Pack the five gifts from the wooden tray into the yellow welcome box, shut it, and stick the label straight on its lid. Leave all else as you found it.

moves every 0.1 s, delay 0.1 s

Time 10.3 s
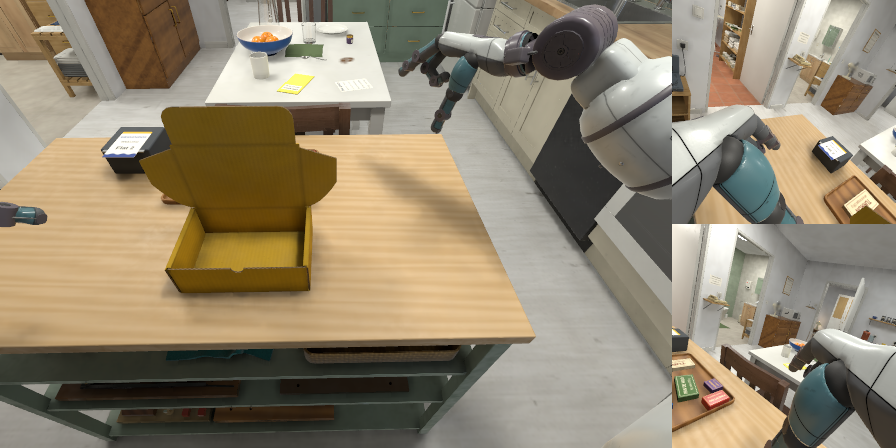C546 R543571410454587520457459581086t521486652i522629653m509555593e651583300 L394566325528563573594496467083t521514652i522375654m508446593e388627214

R462509514503492492500e460523534
R457511514503490491500e451528536
R452512513503489489500e452517538
R448512511503488488500
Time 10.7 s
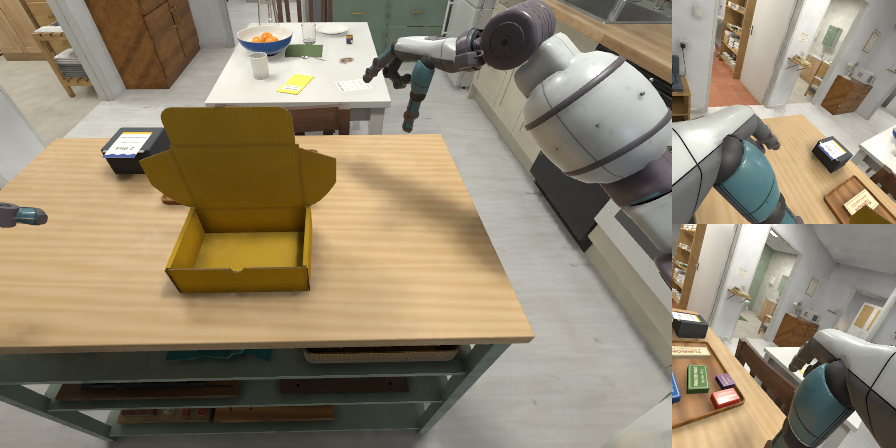C546 R527575416463591518442463572086t521486652i522629653m509555593e636588315 L394566325528563573594496467083t521514652i522375654m508446593e388627214

R446512509504488487500
R445513506504488487500
R445514504504487487500
R445514502504487488500
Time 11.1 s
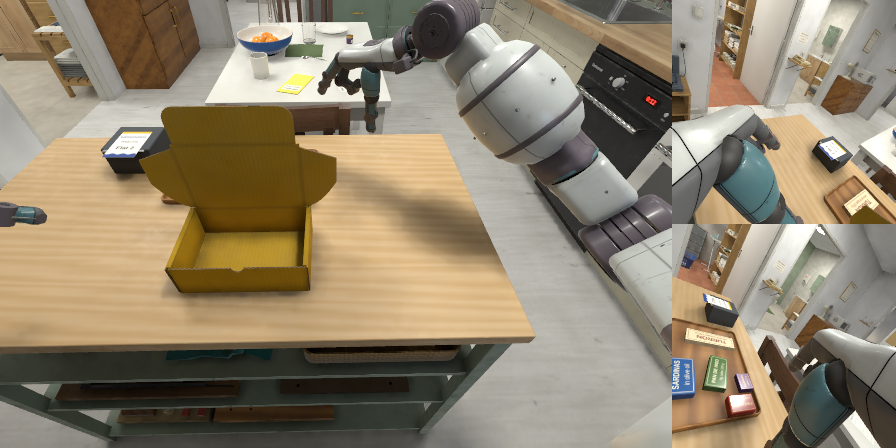C546 R505581419478596517423472558086t521486652i522629653m509555593e617589330 L394566325528563573594496467083t521514652i522375654m508446593e388627214

R445513500504487488500
R445514499504488487500
R445514498504488487500
R446514499503488487500
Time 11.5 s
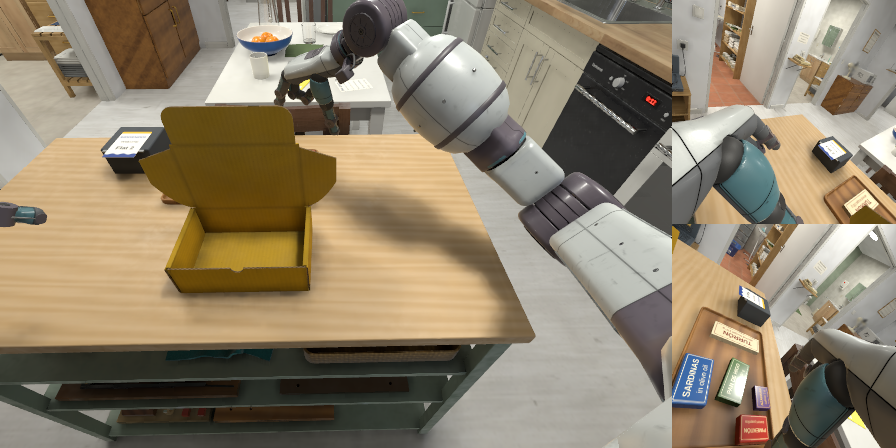C546 R482587419493598520410485541086t521486652i522629653m509555593e596587341 L394566325528563573594496467083t521514652i522375654m508446593e388627214

R448513499503488488500
R456511499503490490500
R470508499503493493500
R484504499502496496500
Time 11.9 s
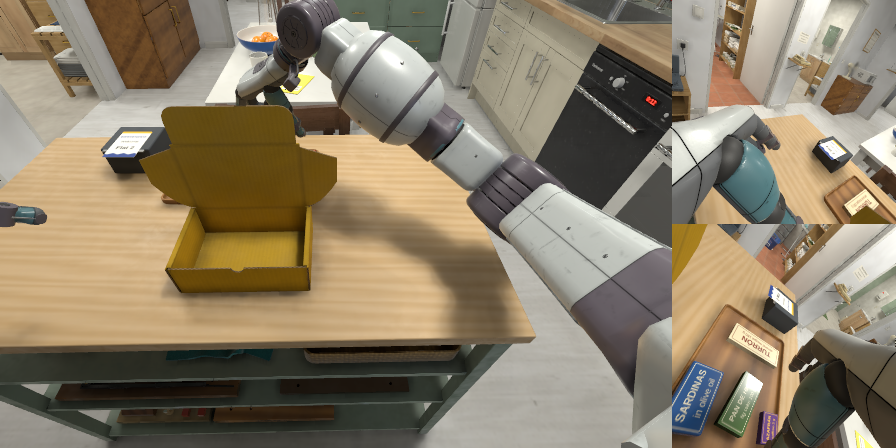C546 R464592418505597523404498527086t521486652i522629653m509555593e576584348 L394566324528563573594496467083t521514652i522375654m508446593e388627214

R494501499
R499500500
hold
hold
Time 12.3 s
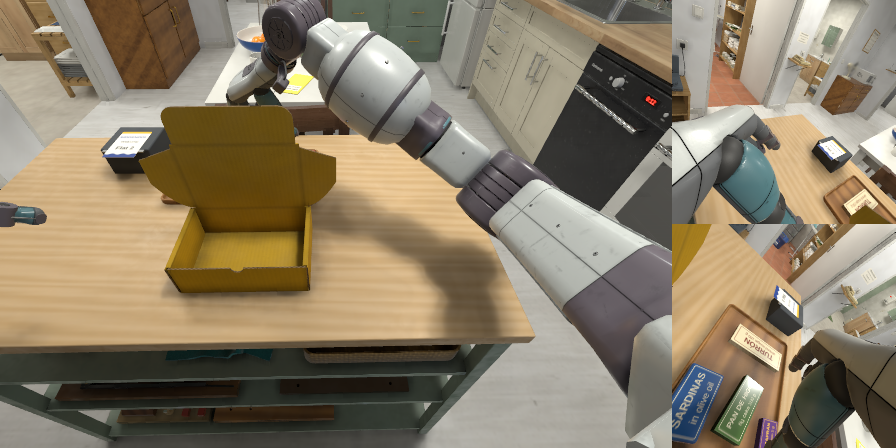C546 R460593418507596525403501523086t521486652i522629653m509555593e571583349 L394566324528563573594496467083t521514652i522375654m508446593e388627214

hold
hold
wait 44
Re507489503
Re515477507
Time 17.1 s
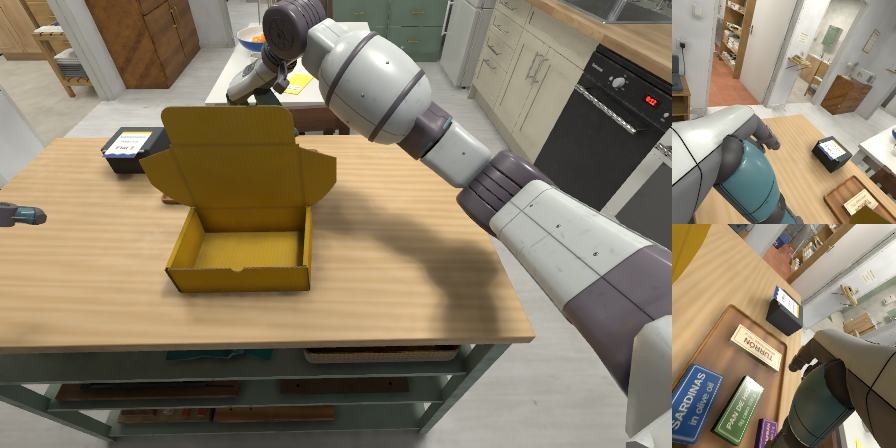C546 R460593418507597525403501523086t521486652i522629653m509555593e571583349 L394566324528562573594496467083t521514652i522375654m508446593e388627214

Re519471508
Re518472507
Re516469507
Re515469506
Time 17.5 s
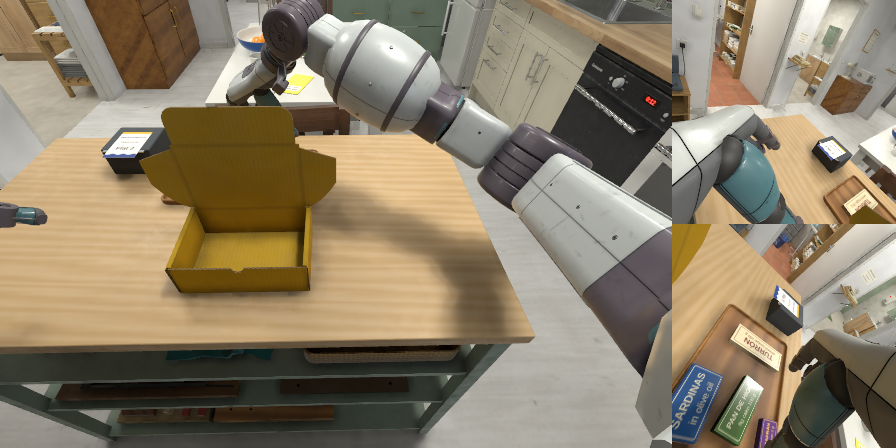C546 R460593418508596525403502524086t521486652i522629653m509555593e578572352 L394566325528562573594496467083t521514652i522375654m508446593e388627214

Re513469506
R500500500500499501500e511470505
R500499500e510469504
Re509469503
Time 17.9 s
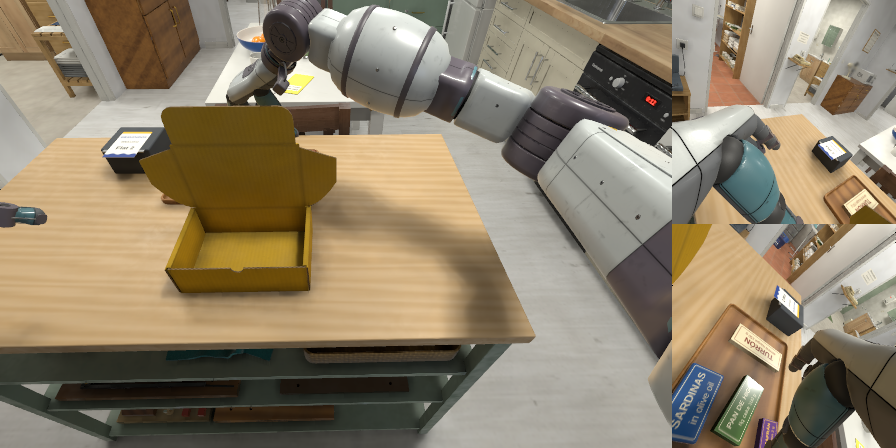C546 R460593418507596526403501523086t521486652i522629653m509555593e583559354 L394566325528562573594496467083t521514652i522375654m508446593e388627214

Re507469503
R500500500e504469503
Re503469502
Re503470501
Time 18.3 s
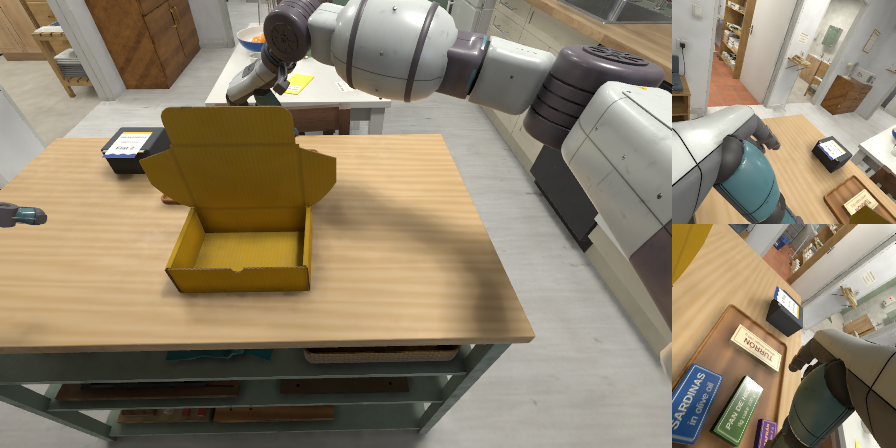C546 R460593418507596526403501523086t521486652i522629653m509555593e586546356 L394566325528562573594496467083t521514652i522375654m508446593e388627214

Re500470501
hold
Re500491500
R500502500499500500500
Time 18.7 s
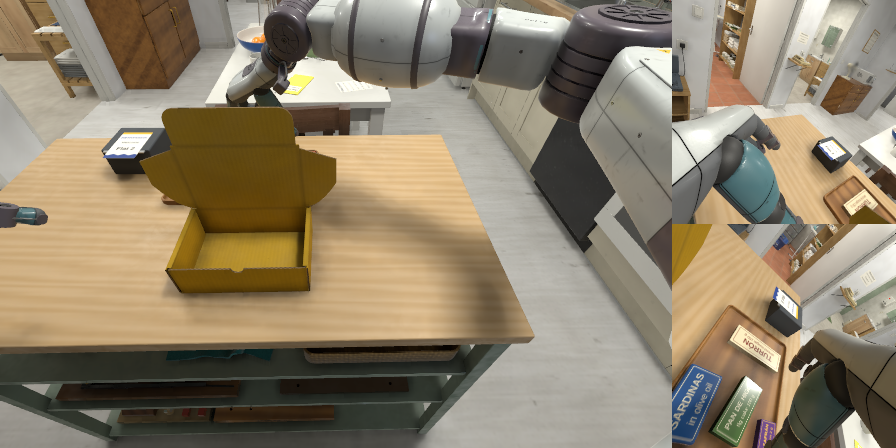C546 R460593418507596526403501523086t521486652i522629653m509555593e586535356 L394567325528562573594496467083t521514652i522375654m508446593e389627214

hold
hold
hold
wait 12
R499505499
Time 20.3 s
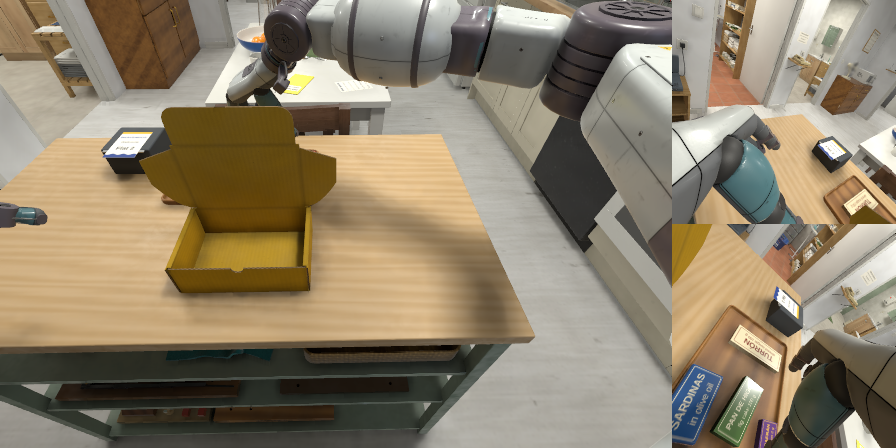C546 R460593418507597525403501523086t521486652i522629653m509555593e586534356 L394566325528562573594496467083t521514652i522375654m508446593e388627214

R498512499
R496524499
R494534499
R493540498e493516501
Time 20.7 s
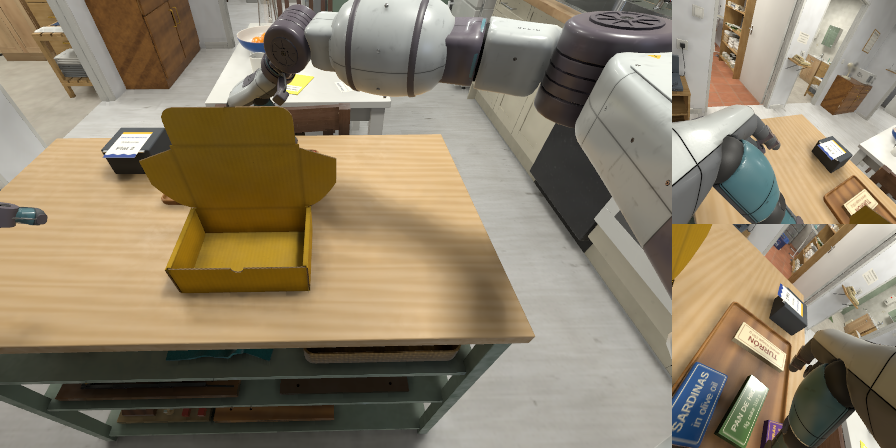C546 R459600418507597525403501523086t521486652i522629653m509555593e585537357 L394566325528562573594496467083t521514652i522375654m508446593e388627214

R493540499e493514501
R495535499
R498530499500499500500
R499522499
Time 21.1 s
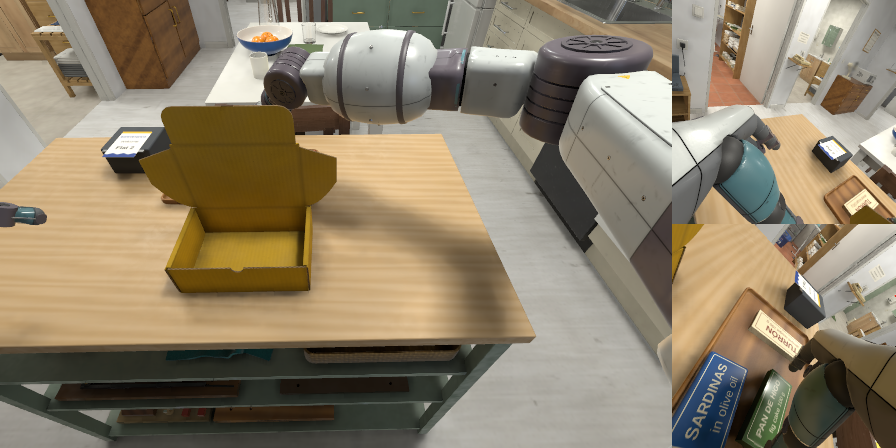C546 R457615417507597525403502523086t521486652i522629653m509555593e582543357 L394566324528563573594496467083t521514652i522375654m508446593e388627214

R500518500
R499513500
R499508500
R500504500
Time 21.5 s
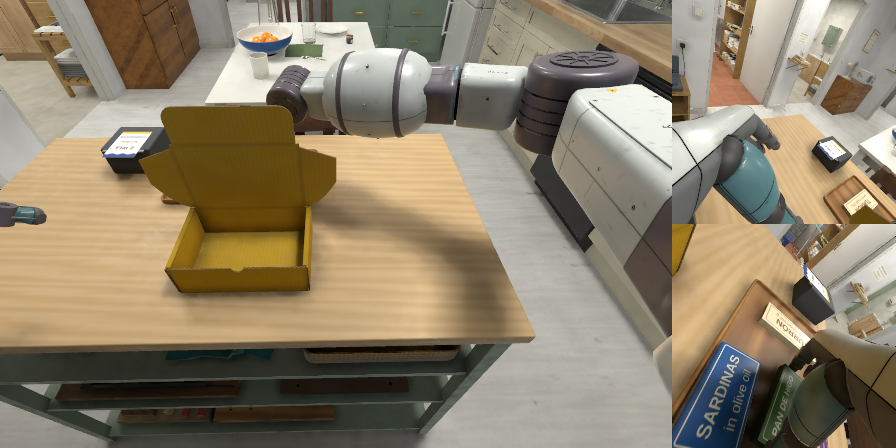C546 R456622417507597525402501522086t521486652i521629652m509555593e581548357 L394566324528562573594496467083t521514652i522375654m508446593e388627214

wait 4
Ri501500500
hold
Rt501502500i501495502
R500502500t500504502i500488503
R500501500t500506501
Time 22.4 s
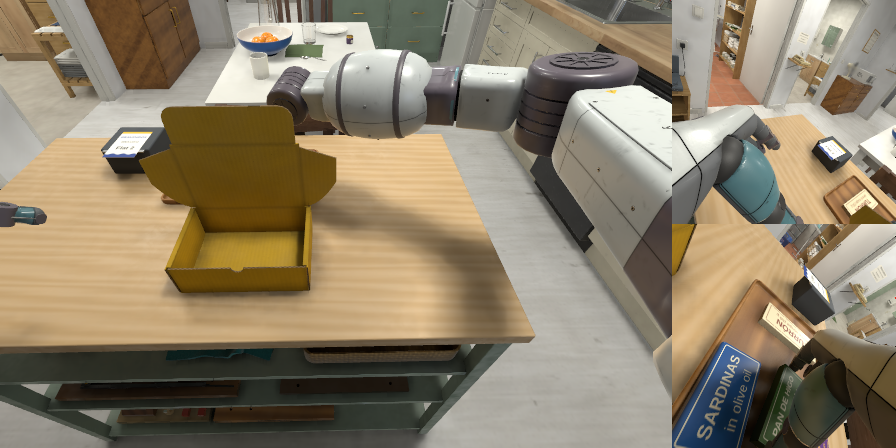C546 R456622417506597525402501522086t521486652i521629652m509555593e581548357 L394566325528562573594496467083t521514652i522375654m508446593e388627214

R501501500t500508502
Rt500509501i501493501
Ri501493501
Rt501504501i501496501
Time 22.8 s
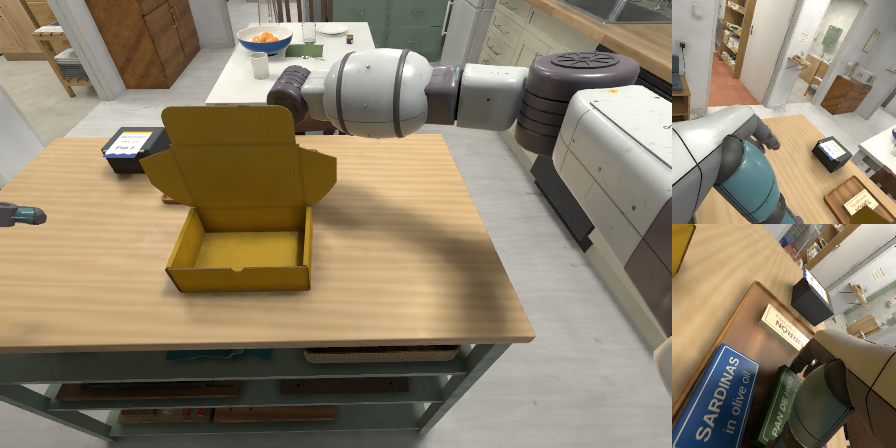C546 R456621417506597525402500522076t521492653i520622654m509555593e582548357 L394566325528562573594496467083t521514652i522375654m508446593e388627214

Rt501507502i501491502m500500497
Rt501512503i501487503m500499496
Ri501486502m500500496
Rt501512502m500500496
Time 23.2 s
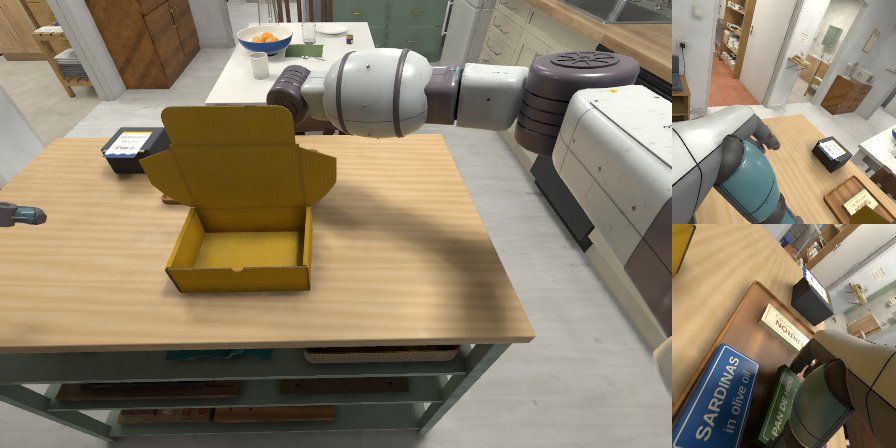C546 R456621417506597525402501522073t521494653i520621654m509555590e582548357 L394566325528562573594496467083t521514652i522375654m508446593e388627214

Rm500500496
R501503501m500500496
hold
Rt501512501m500500496
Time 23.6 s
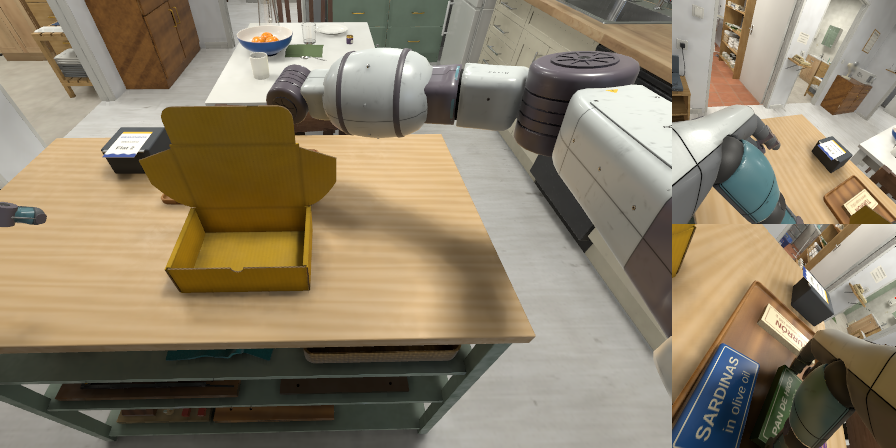C546 R456621417506597525402501522072t521495654i520619654m509554585e582548357 L394566325528562573594496467083t521514652i522375654m508446593e388627214

hold
R501498500i502487502m500500496
R501490500e502490500
R505474499500499500500i501487502m500501498
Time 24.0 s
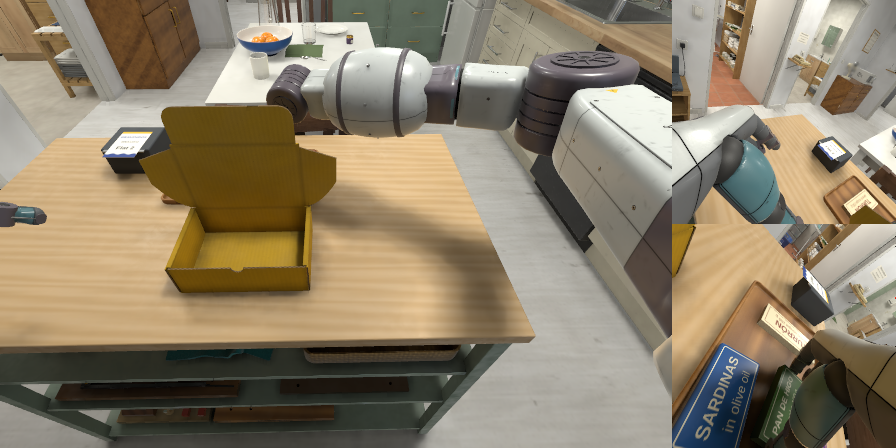C546 R456621417507597525402501522071t521496653i521619654m509555581e582548357 L394566324528562573594496467083t521514652i522375654m508446593e388627214

R512458496500498500500
R526456491500496501500
R538461487500494501500
R547468485500492501500e549487485
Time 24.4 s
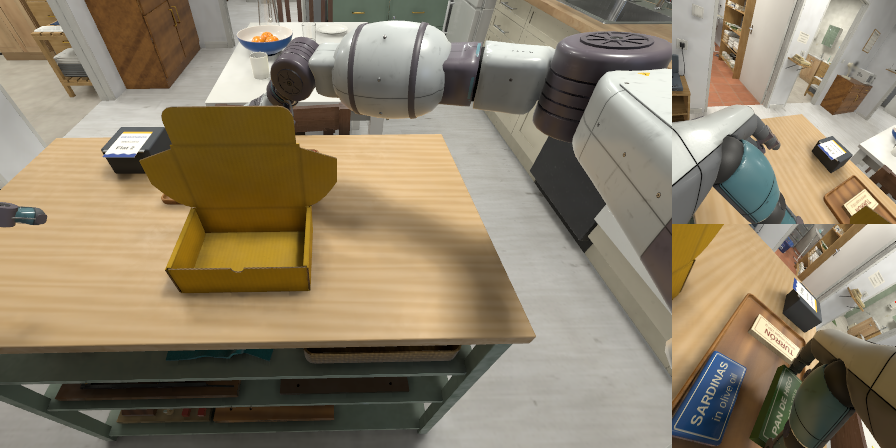C546 R462607416505596526402500519071t522496653i521618655m509555579e589541355 L394566325528562573594496467083t521514652i522375654m508446593e389627214

R549470485499491501500e549487482
R549471485499491501500
R548470485499491501500
R548471484499491500500
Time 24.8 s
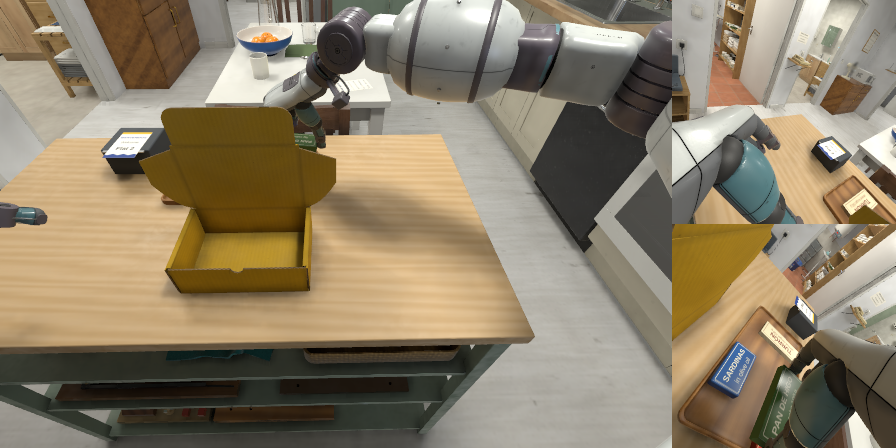C546 R478596410501596526400499509071t522496653i521618655m509555579e609537348 L394566325528562573594496467083t521514652i522375654m508446593e388627213

R548470484499491501500
R548471482499492501500e539493475
R547471479499493501500e538491473
R542472472498493500500
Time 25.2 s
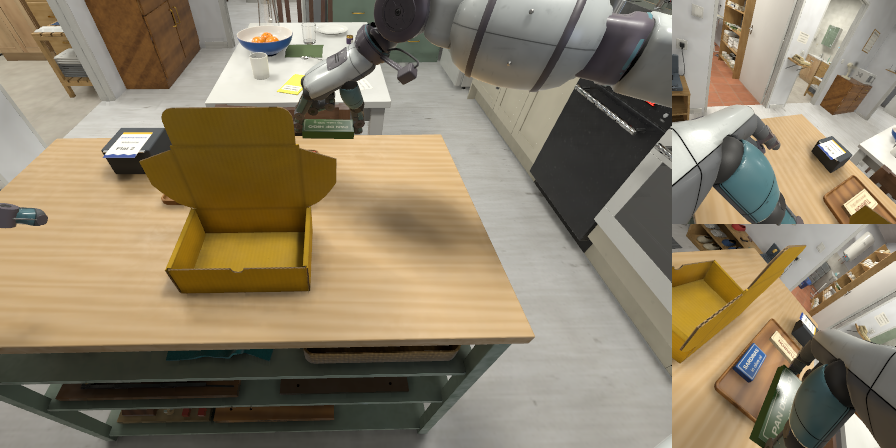C546 R501582403495596527400497494071t522496653i521618655m509555579e627535338 L394566325528562573594496467083t521514652i522375654m508446593e389627213

R537473465497494500500
R529479458495497499500
R521482452494499499500
R510487447494501498500
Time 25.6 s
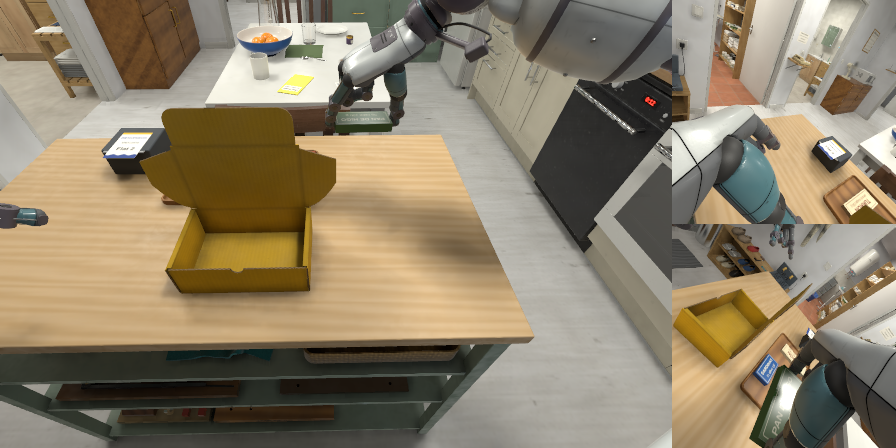C546 R516572389493597523401496487071t522496653i521618655m509555579e641533327 L394567325528562573594496467083t521514652i522375654m508446593e389627213

R501492445493503498500e515494485
R491499445493504498500
R482503447494504498500
R471510455496504498500
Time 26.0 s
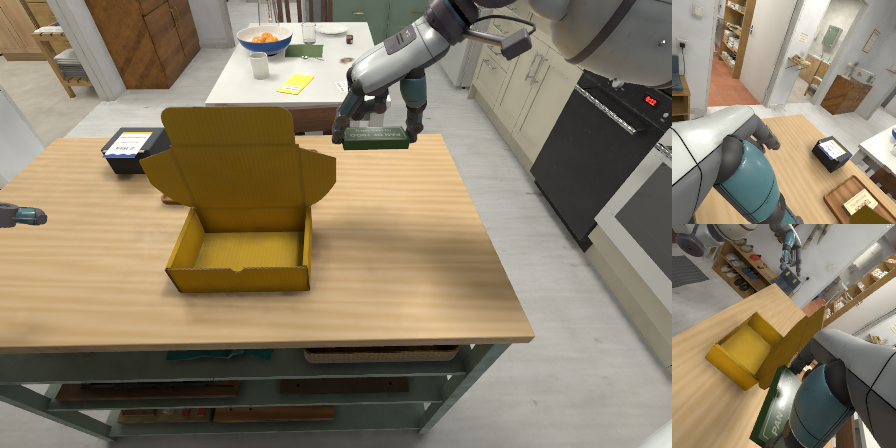C546 R518567366496599516400497491071t522496653i521618655m509555579e648531320 L394566325528562573594496467083t521514652i522375654m508446593e388627214

R462517464498504498500
R454523477500502499500e471500529
R450526488502501499500e463500534
R450527498503500500500e459501534
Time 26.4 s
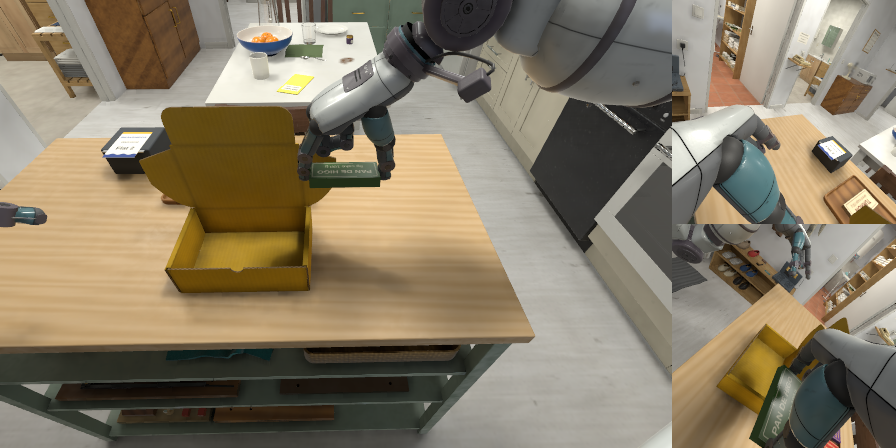C546 R503574350499599513400500496071t522496653i521618655m509555579e641531328 L394566325528563573594496467083t521514652i522375654m508446593e388627214

R450528503504499500500
R450528506505499501500
R450529507505500501500
R452528507505500501500e455510525
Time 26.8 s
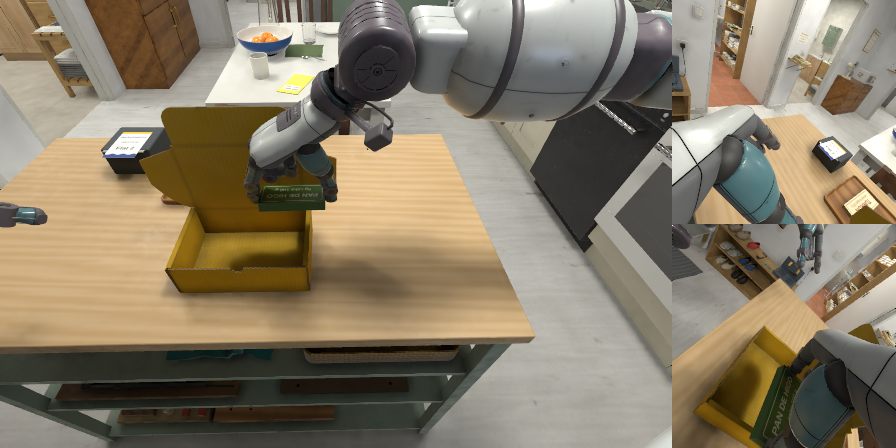C546 R483586351500598518400501496071t522496653i521618655m509555579e622533342 L394566325528563573594496467083t521514652i522375654m508446593e388627214

R454527507505499500500e455509522
R463521506505499500500e462508517
R474514504
R487508503502500501500
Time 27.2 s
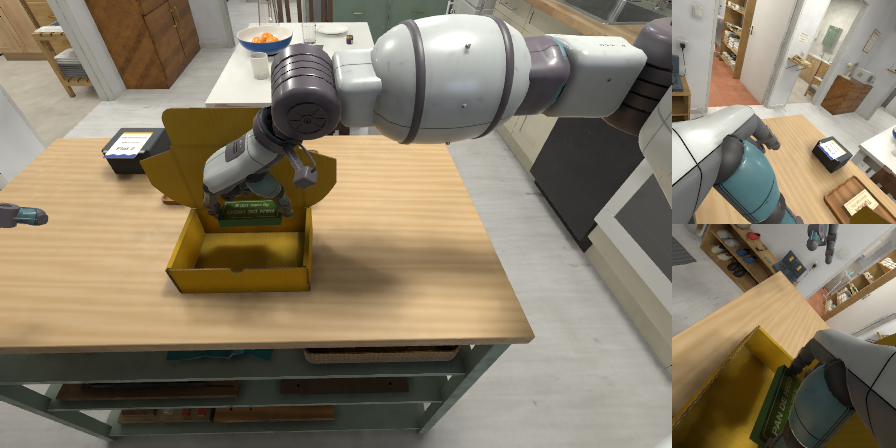C546 R465596353501597523400502495071t522496653i521618655m509555579e603537351 L394567325528563573594496467083t521514652i522375654m508446593e388627214

hold
hold
hold
R500505501
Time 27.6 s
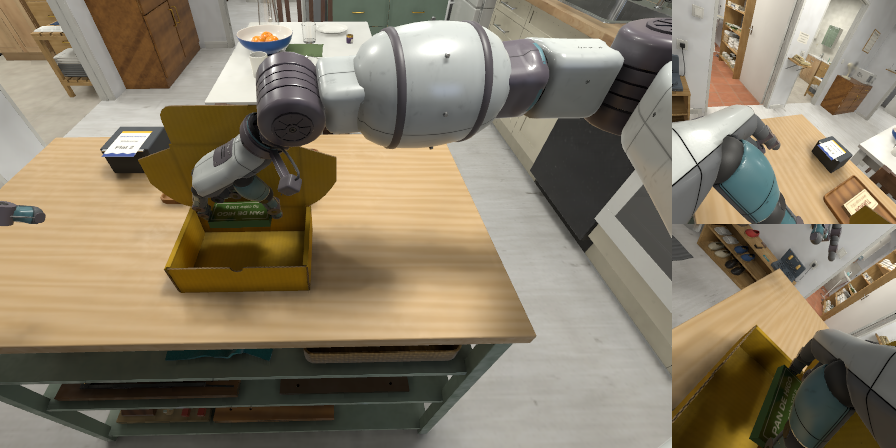C546 R460598354500597526400501495071t522496653i521618655m509555579e600538352 L394566324528563573594496467083t521514652i522375654m508446593e388627214

R499513503
R499524506500501500500
R499532507
R500537507500501500500e498517499
